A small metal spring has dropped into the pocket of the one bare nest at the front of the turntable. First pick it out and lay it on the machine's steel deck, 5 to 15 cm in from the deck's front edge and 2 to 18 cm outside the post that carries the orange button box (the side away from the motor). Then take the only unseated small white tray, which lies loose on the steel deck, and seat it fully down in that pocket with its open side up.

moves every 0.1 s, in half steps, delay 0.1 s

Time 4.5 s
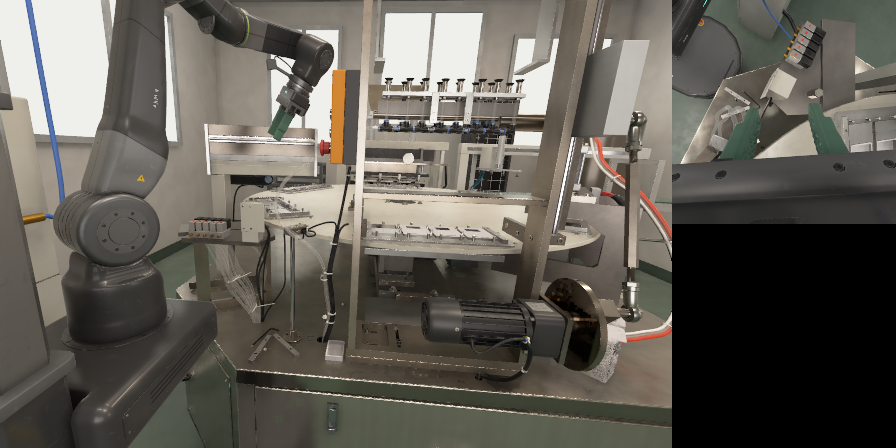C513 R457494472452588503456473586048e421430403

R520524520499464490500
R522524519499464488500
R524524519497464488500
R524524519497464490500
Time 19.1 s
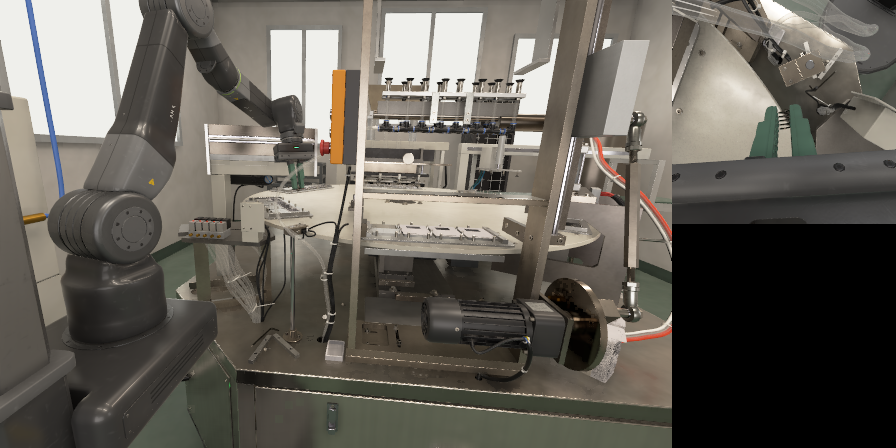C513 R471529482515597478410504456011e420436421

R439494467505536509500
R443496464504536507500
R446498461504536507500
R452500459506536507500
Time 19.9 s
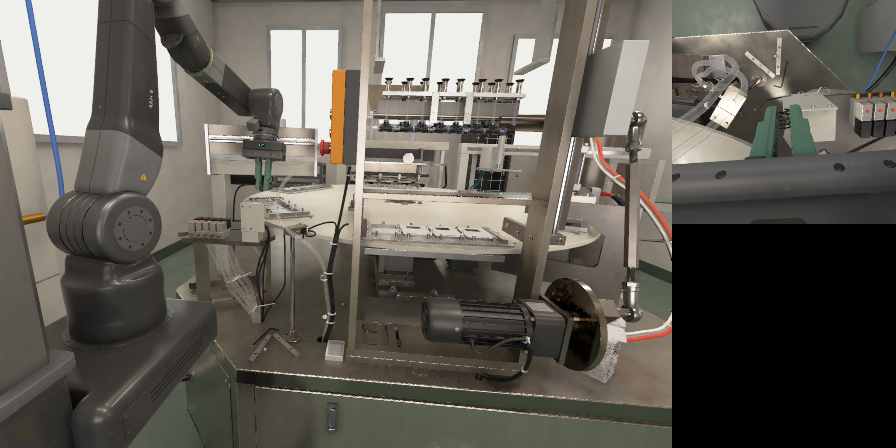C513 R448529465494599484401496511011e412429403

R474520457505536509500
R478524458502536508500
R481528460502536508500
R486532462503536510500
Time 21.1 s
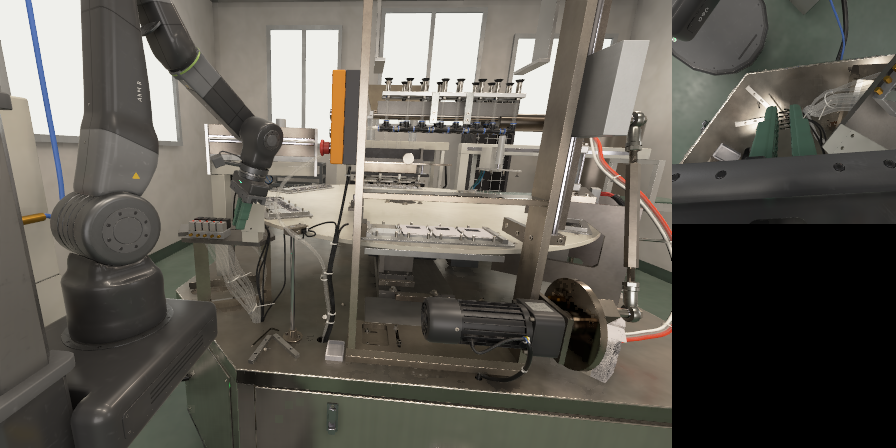C513 R439551442469595506443477579011e413427393

R500546477502536508500
R503546479501536510500
R505546480501536510500
R508546485500536508500
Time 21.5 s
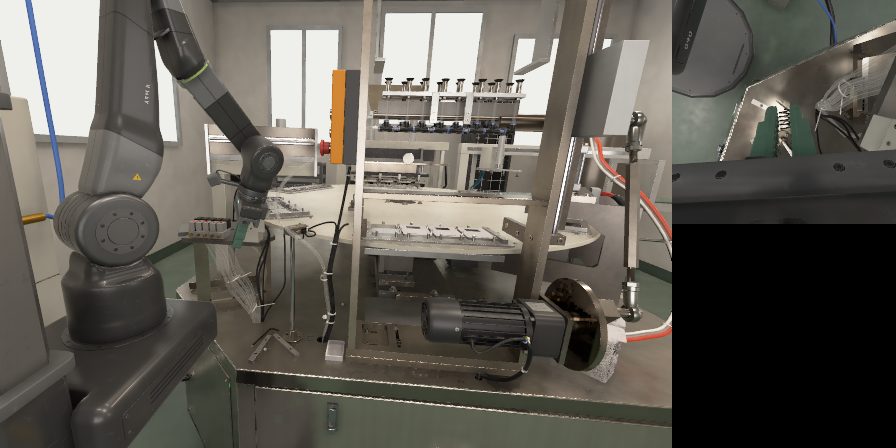C513 R439562437465593516469473591011e419429397

R509546487500536508500
R512546491500536508500
R515546496498536509500
R518546499498536509500
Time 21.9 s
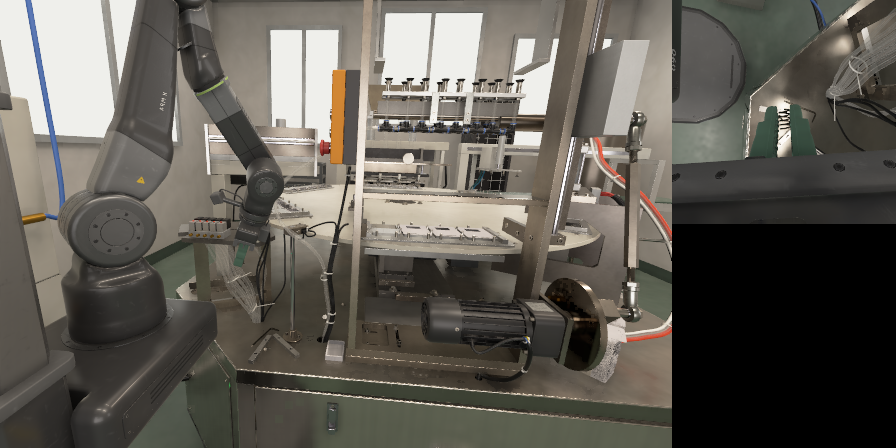C513 R441572434465590526497471596011e430432404

R521546501498536509500
R522544504500536508500
R524544506500534508500
R527546507498536509500
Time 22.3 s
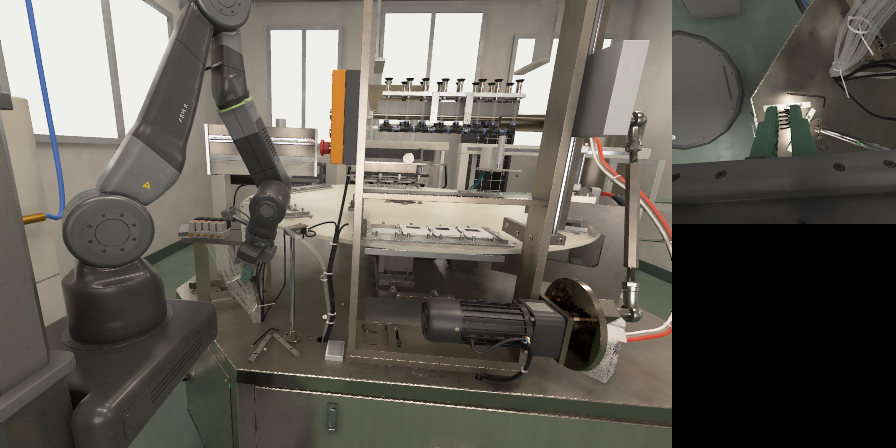C513 R446582434467588534525473593011e444439411

R527546509498536509500
R527546509498536509500
R528546511500536508500
R530546511500536508500
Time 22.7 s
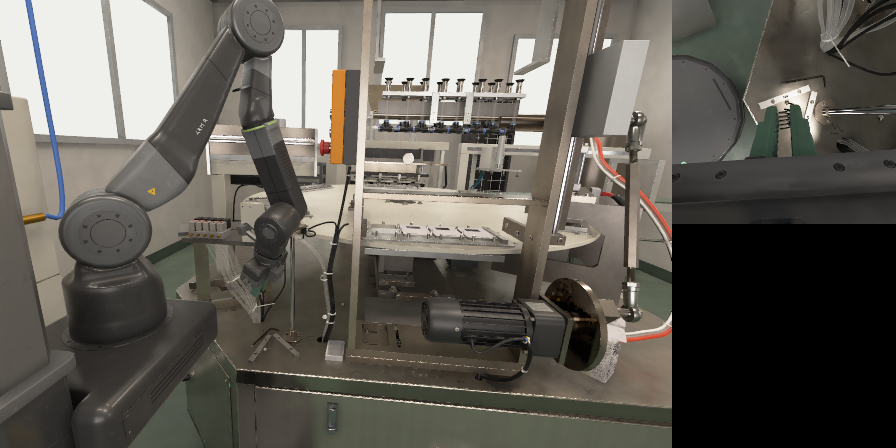C513 R452593436471586542551477583011e459448415

R530546511498536509500
R528546511498536509500
R530546513500536508500
R530546513500536508500
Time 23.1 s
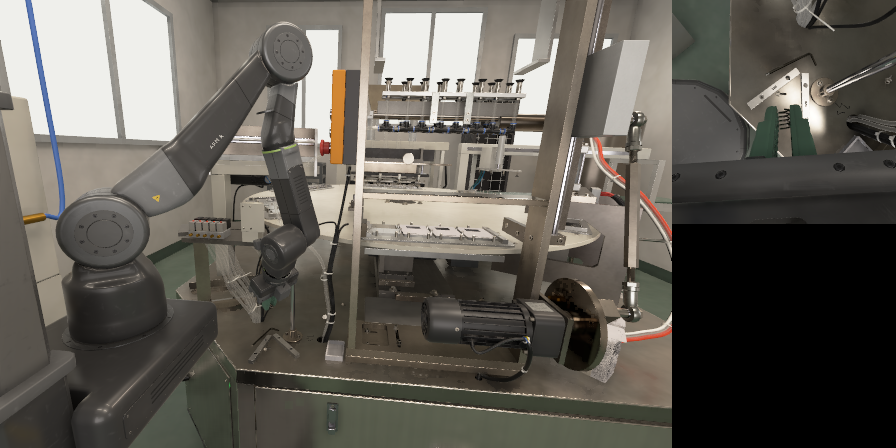C513 R458602438476585547571482568011e472459417

R532546512498536509500
R530546513498536507500
R533546514500536506500
R531544515500536508500
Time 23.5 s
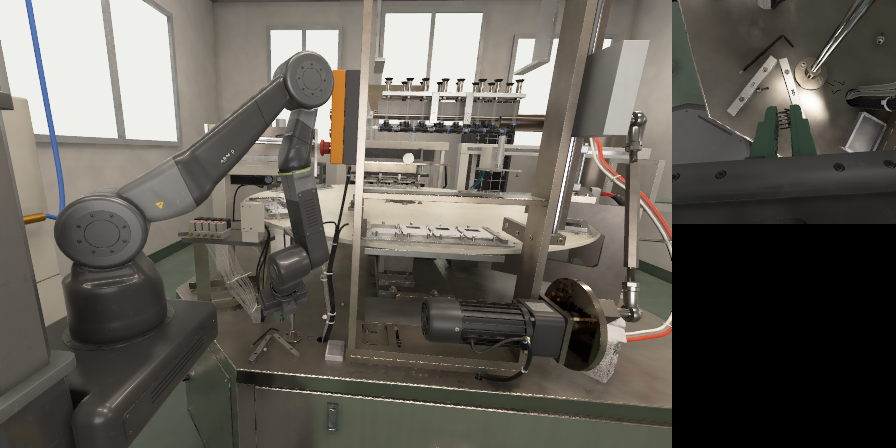C513 R466614442486584552589488543011e482470417

R533544516500536508500
R534544518500536506500
R534542518498536507500
R532538520498536507500
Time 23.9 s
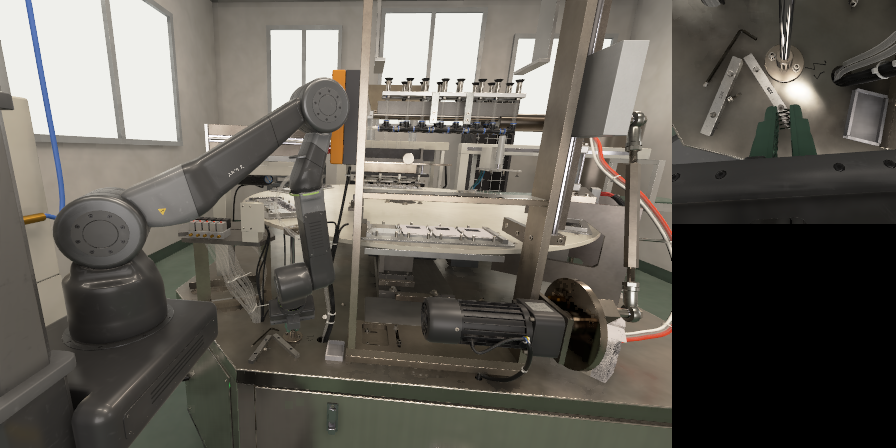C513 R474624446495584555598494517011e490481418

R528532521500532506500
R523524517499524504500
R515514510499518502500
R507506504
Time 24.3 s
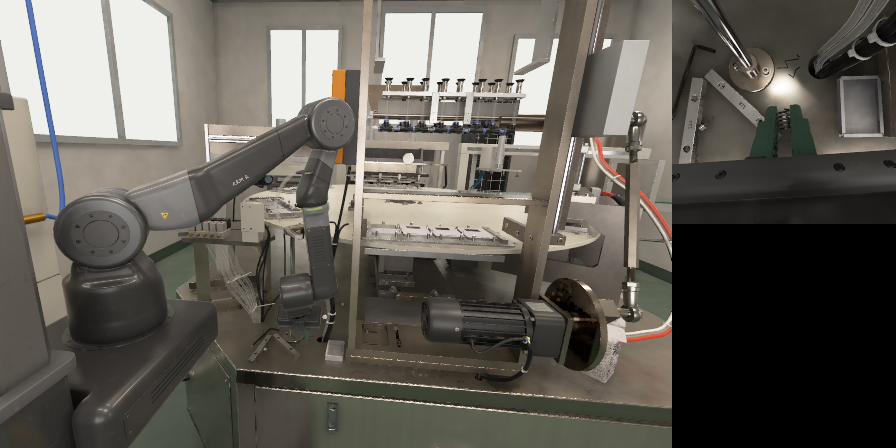C513 R480631450504584553600499494011e493488420

hold
hold
hold
R499512511502504499500
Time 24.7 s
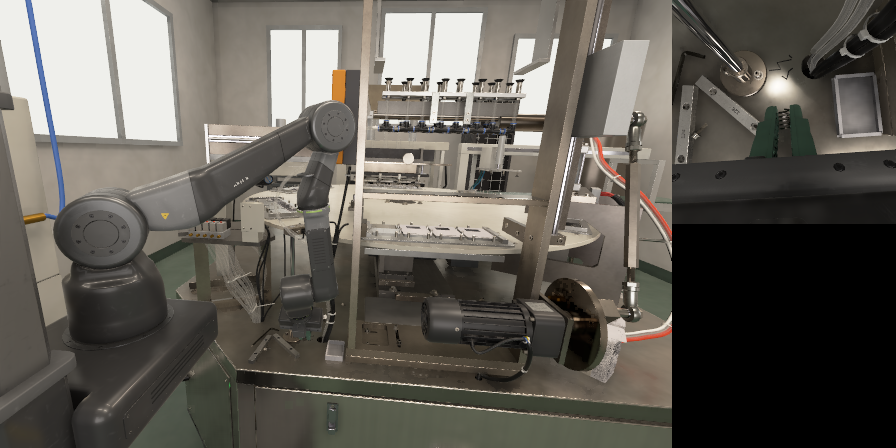C513 R482632450506585553599500490011e493489421

R497526521504506499500
R498532523504506501500
R499528519504506499500
R499522511
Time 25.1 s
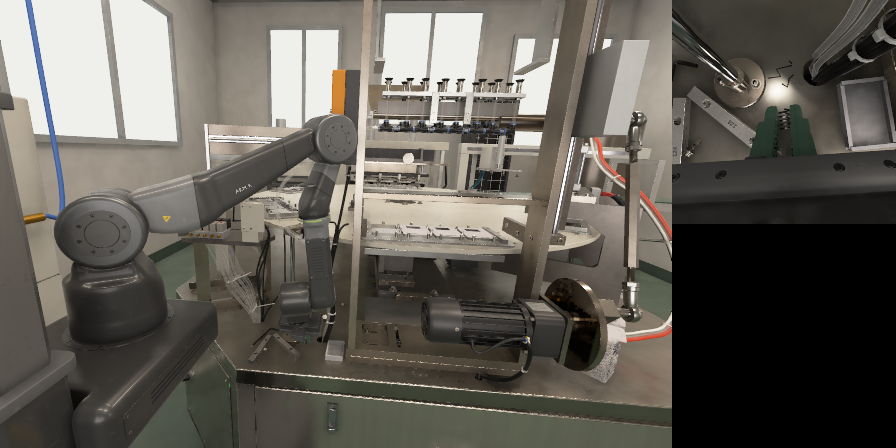C513 R482638455508583555599500486011e495495423

R499516504502502499500
R499516502
R499514502
hold
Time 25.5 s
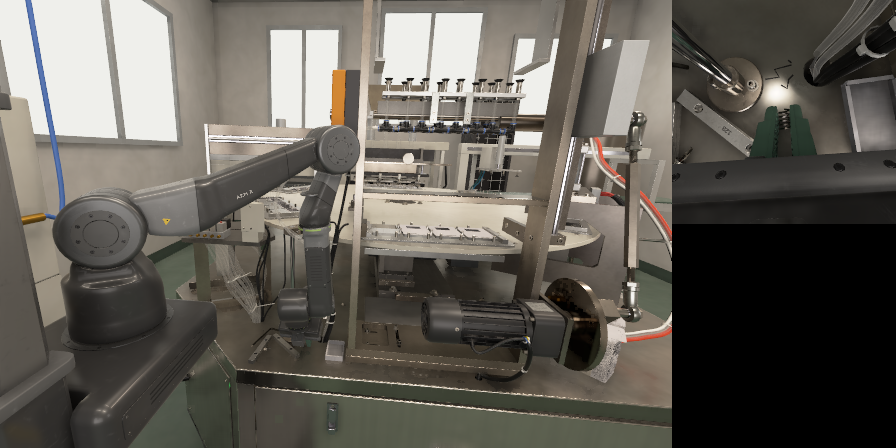C513 R482642455509583555599500484011e496501424

R498504501
hold
hold
R499500502500500500508
hold
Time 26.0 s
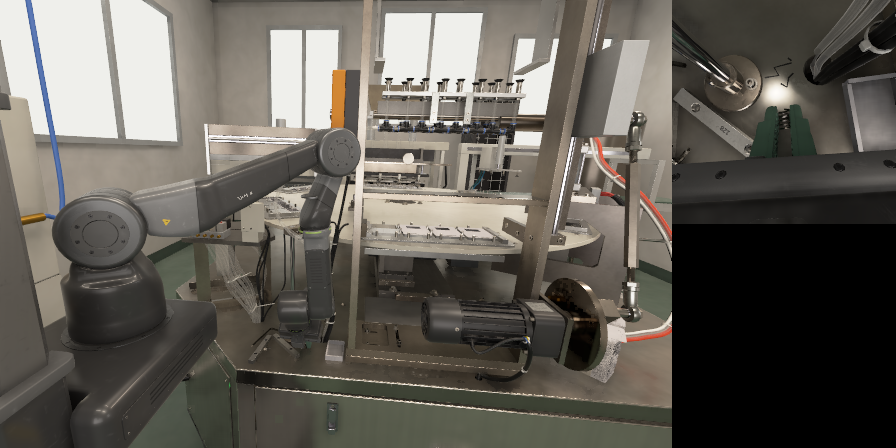C513 R482642455509583556599500484011e497502424

hold
hold
hold
hold
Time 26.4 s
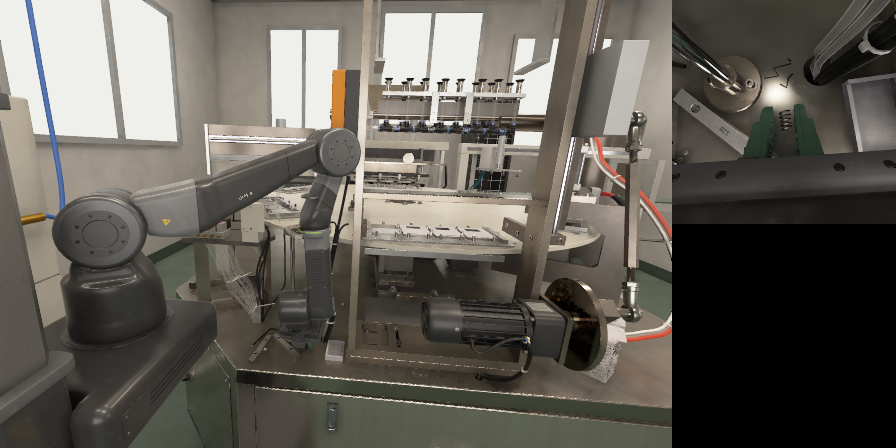C513 R482642456509583556599500484019e497502424

R497482497
R500466492
R515464486506500498500
R530472480510498499500
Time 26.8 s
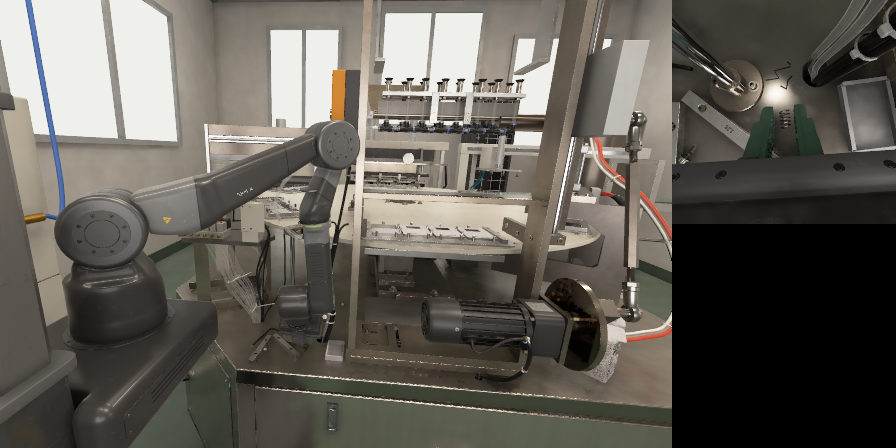C513 R482638455509582556599500485019e496498423

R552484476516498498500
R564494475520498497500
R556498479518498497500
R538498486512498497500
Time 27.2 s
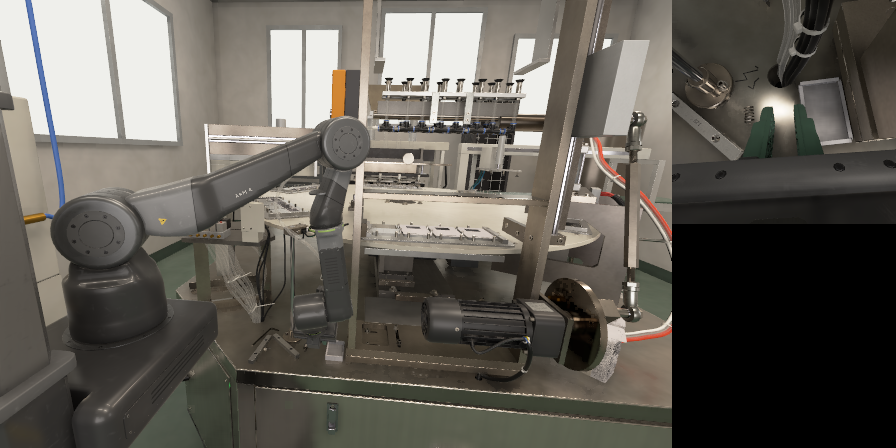C513 R494635449509575566599500486019e500497412

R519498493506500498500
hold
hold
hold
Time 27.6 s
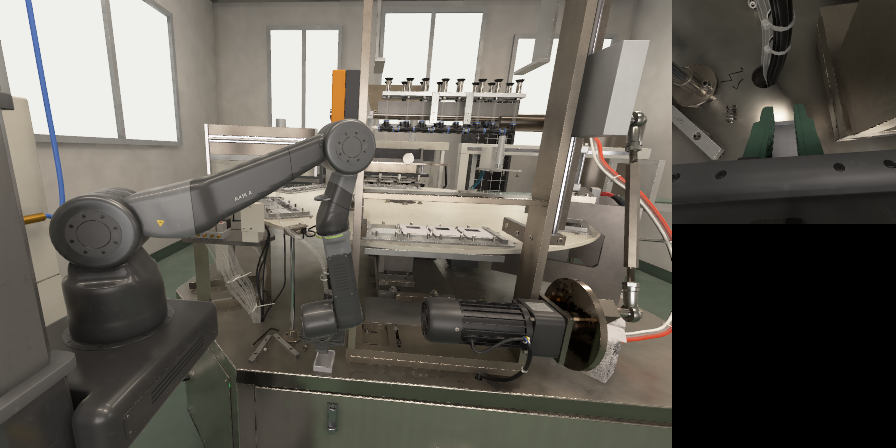C513 R498635448509572569599500486019e502499407

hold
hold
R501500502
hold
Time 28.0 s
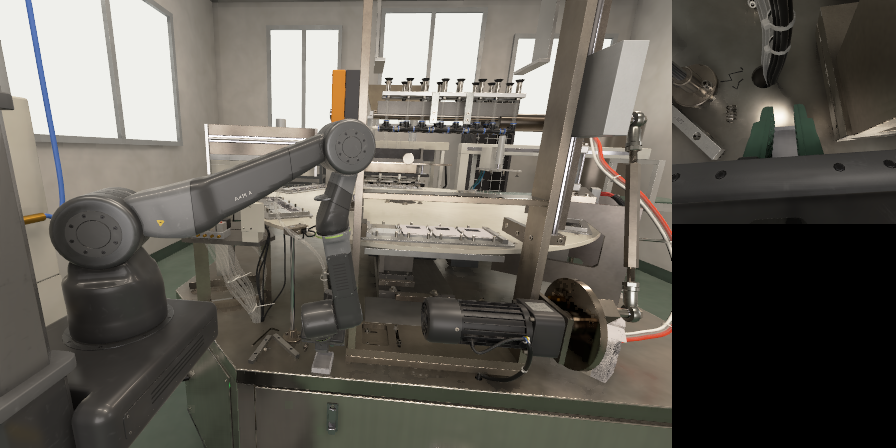C513 R498635448509572569599500486019e502499407

hold
R498500501
hold
R497500497500500500540
R495498481500500500540
R492498463500500500540
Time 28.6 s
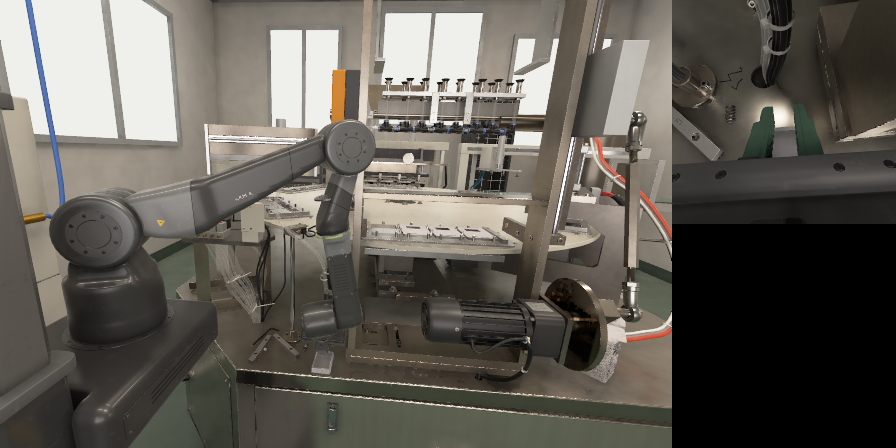C513 R498636448509572569599500486019e502499407

R491498453500500500540
R491498451500500500540
R491498457499500498524
R493500465
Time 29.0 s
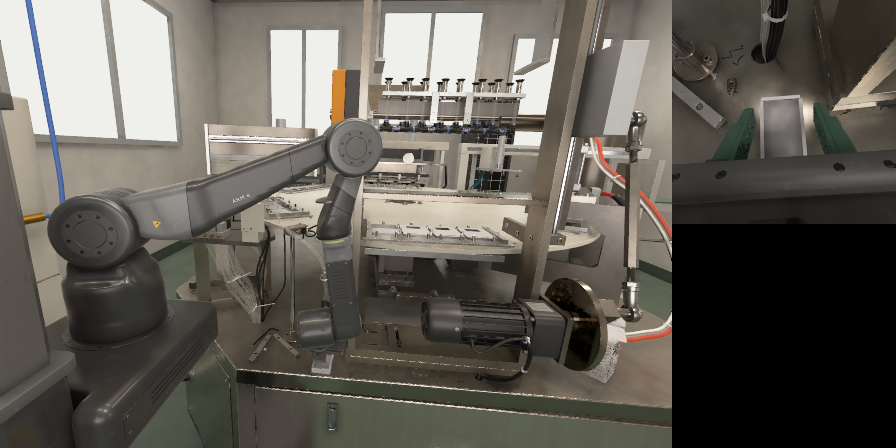C513 R496635438510572569599500486059e505499399

R494500479500500500500
hold
hold
hold
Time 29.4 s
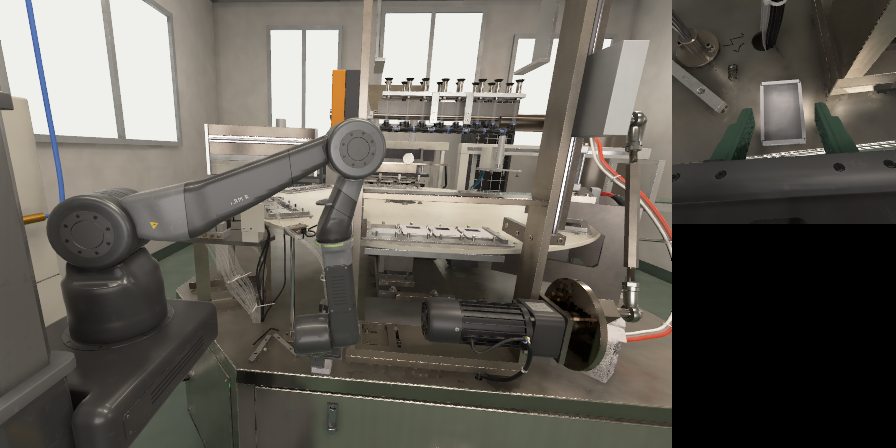C513 R496635434510572569599500486060e506500394

hold
hold
R496512501
R494526502500502500500
R494526502
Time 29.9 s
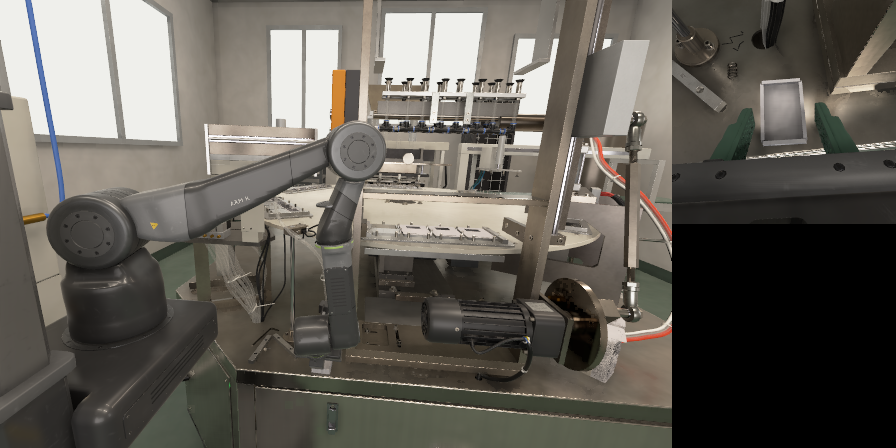C513 R495637434510572569599500486060e506501394

R498518501
R498510501
hold
hold
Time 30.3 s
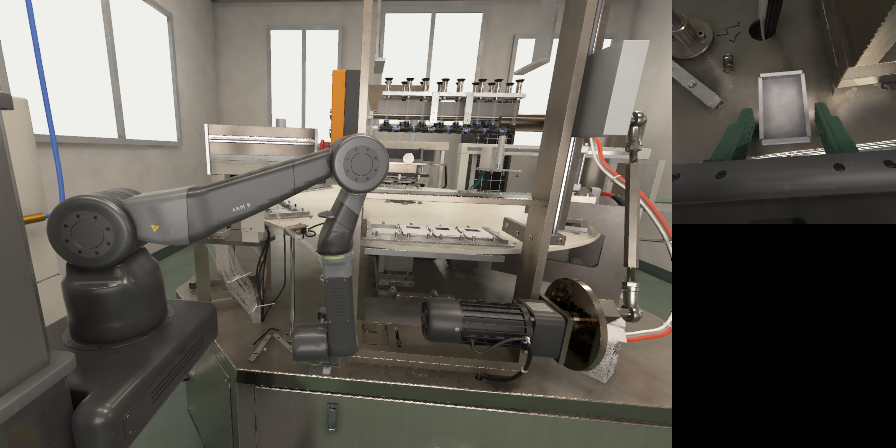C513 R495641434510572569599500485060e508506394

hold
R500498500500500500497
hold
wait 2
R498500501500500500497
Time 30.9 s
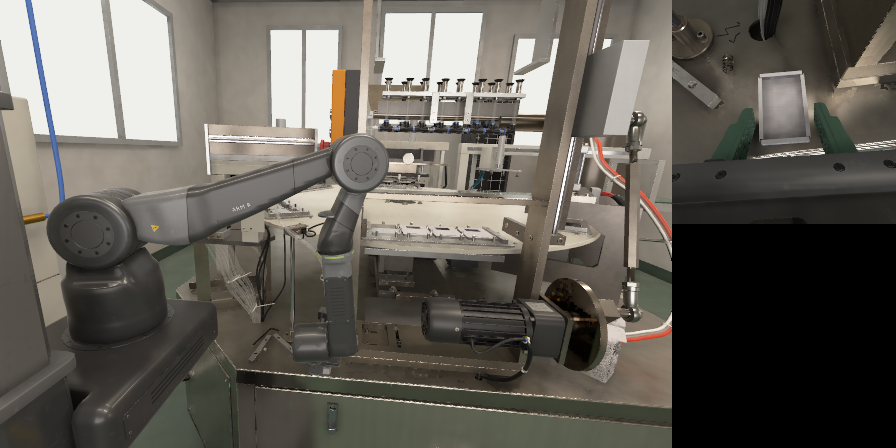C513 R495641434510572569599500485057e508506394

hold
R498500499500500500497
hold
R498498501500500500497
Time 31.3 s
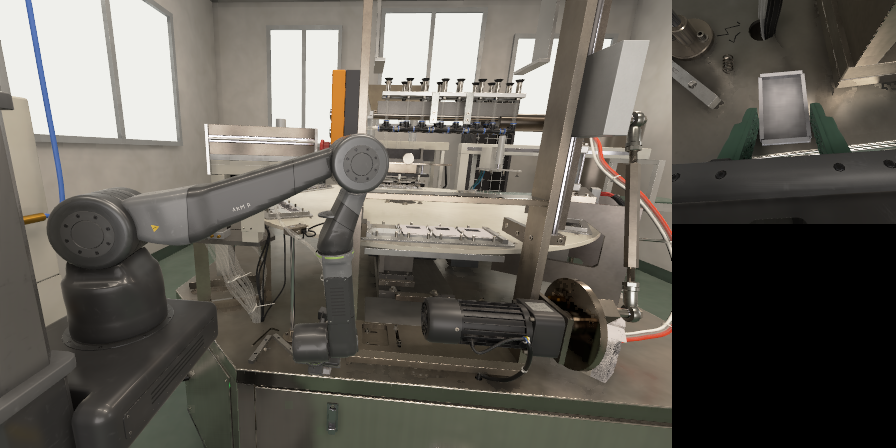C513 R495641434510572569599500485051e508506394

hold
hold
R498500501500500500497
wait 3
R499480498
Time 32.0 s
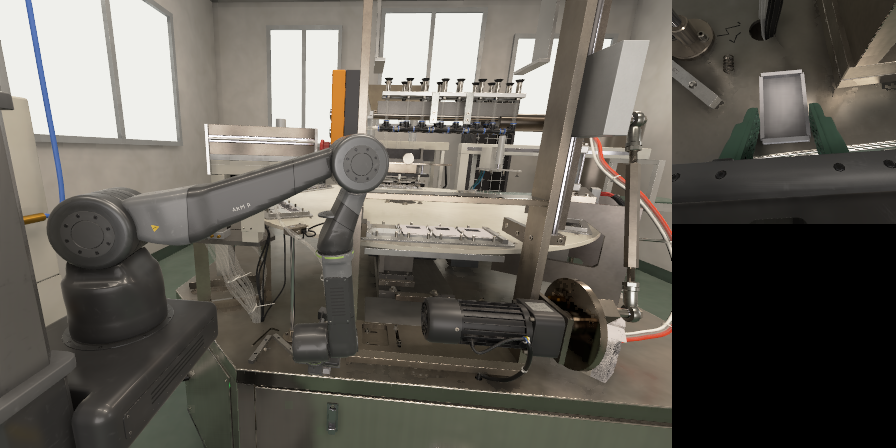C513 R495641434510572569599500485049e508506394

R500458500
R501440502494506502500
R500428506488514503500
R500410508485520504500
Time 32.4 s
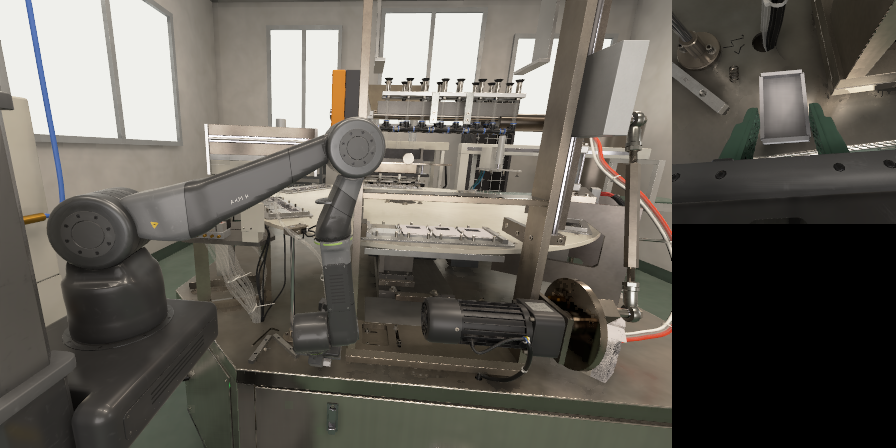C513 R495633434511573567599501484049e504497395

R500398508483524505500
R498392509482528503500
R496392507484530500500
R491392505485532498500
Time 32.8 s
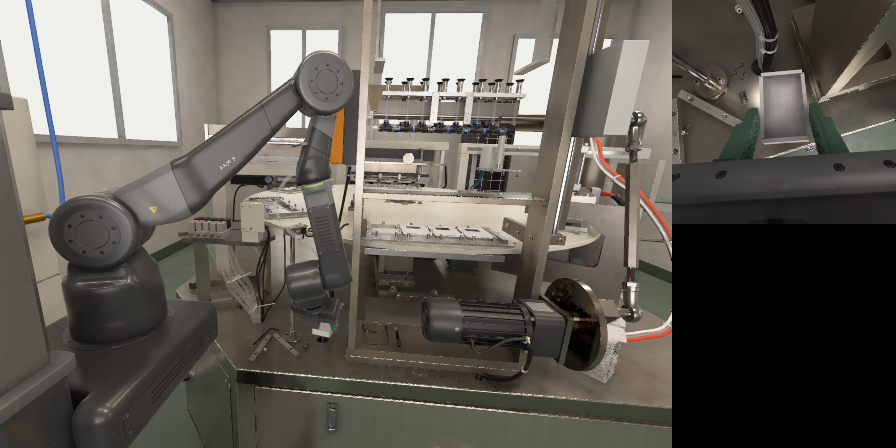C513 R495612436520581555594500466049e488470401

R490392501486532493500
R489394497489534490500
R490400492493534488500
R492424492497524488500
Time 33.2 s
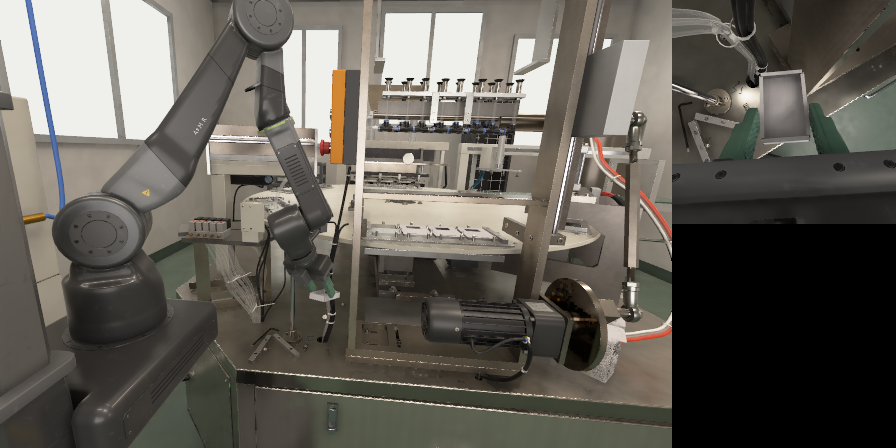C513 R494588437535585540583492444049e460445404

R494450493497516490500
R492464494498514494500
R495462495500512492500e448478497
R495458495499512490500e447478494
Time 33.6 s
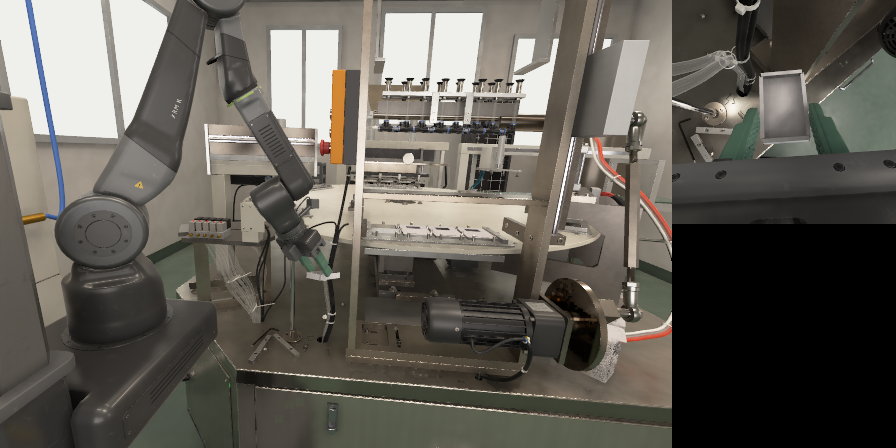C513 R492575435546583531572485432049e443436400

R489438497502520485500
R482418494503528481500
R472404503504530478500
R464400512506528478500
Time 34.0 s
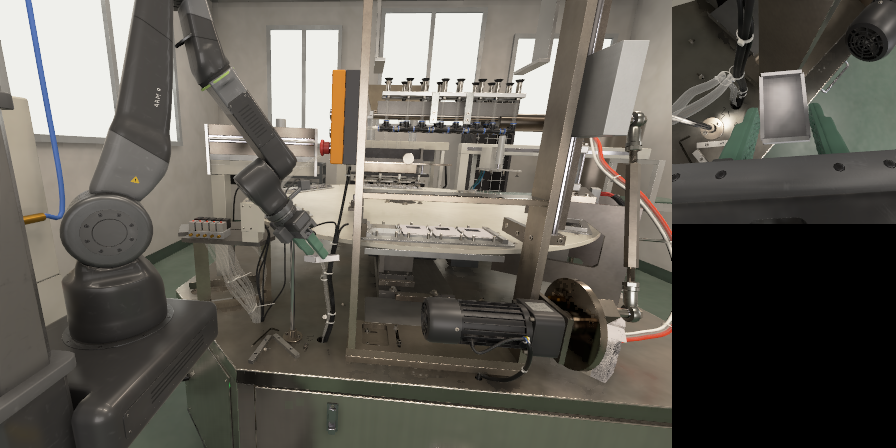C513 R490562434559577525559479422049e427430396

R460398519509526479500
R458398522511524480500
R456398522510522483500
R457400524508520485500
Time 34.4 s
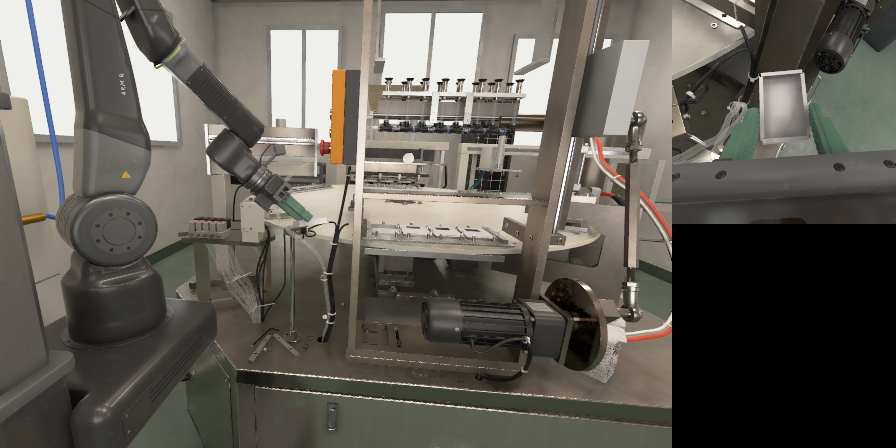C513 R483543437573566516541476412049e407426381

R459400525507518488500
R462400529507518488500
R467404538508516490500
R474408550506516490500
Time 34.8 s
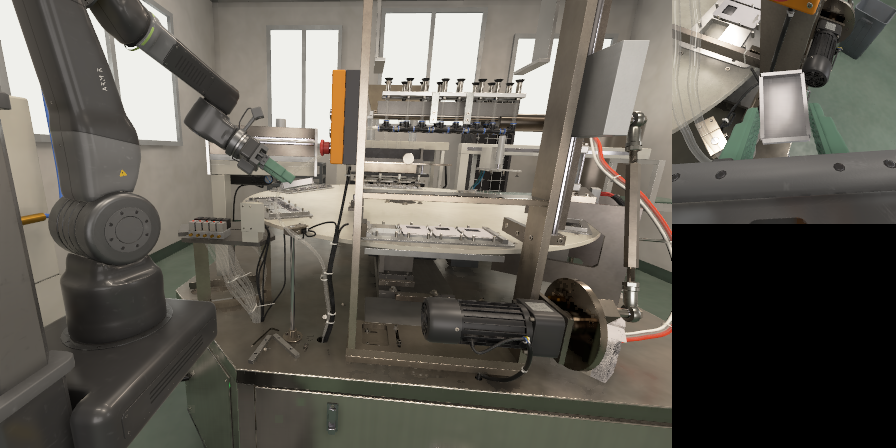C513 R472518443582556508523479405049e400427368

R491418567504516493500
R506434583505514495500
R521452596503512497500
R531466599503510497500
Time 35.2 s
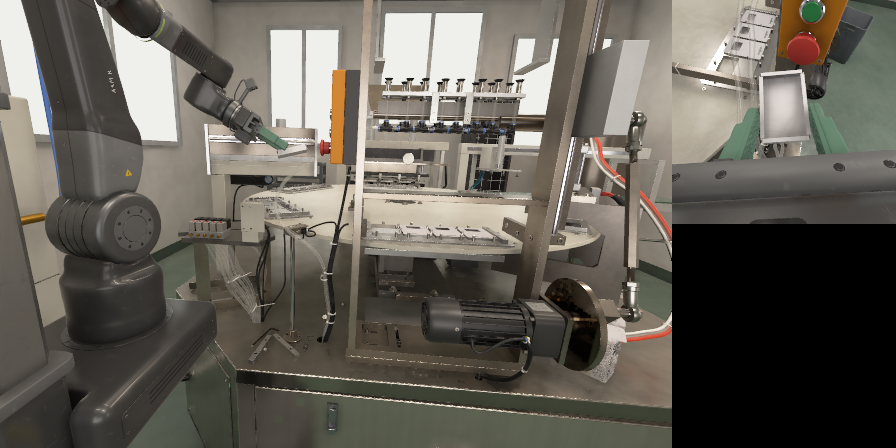C513 R469500457586552500511483402049e403426374

R543482598504508499500
R552494594504508501500
R565510582504508501500
R576528569505508503500
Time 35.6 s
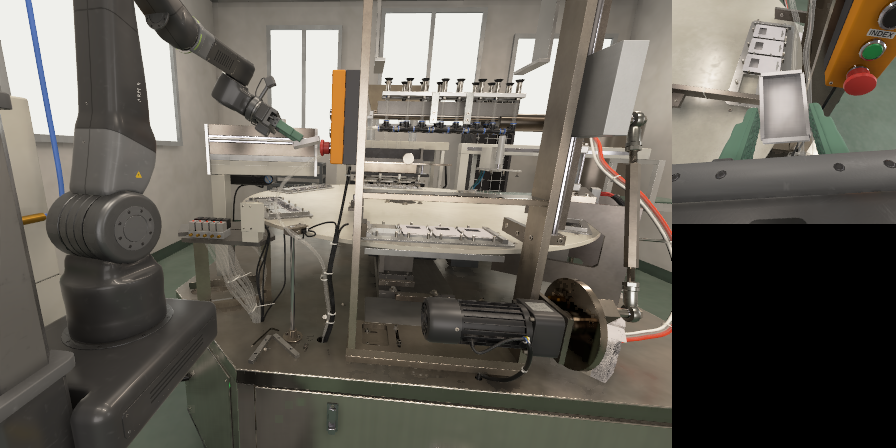C513 R478495478585552495503485401049e410428396

R584542552505508505500
R588550536505508505500
R590558526506506507500
R590562519506504507500
